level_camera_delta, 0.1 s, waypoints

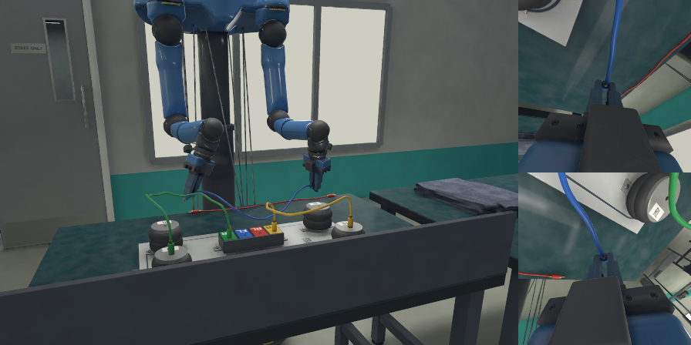R -235 354 1165, -35 92 -18, -48 -34 -81, 13. L 211 384 1336, 1 97 25, -67 -18 72, 13. Base. Camera 499, 0 24 97, 100 1 0

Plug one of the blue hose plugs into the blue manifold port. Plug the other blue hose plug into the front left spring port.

R530484479492511489487 L502485470494493513487 B500500500
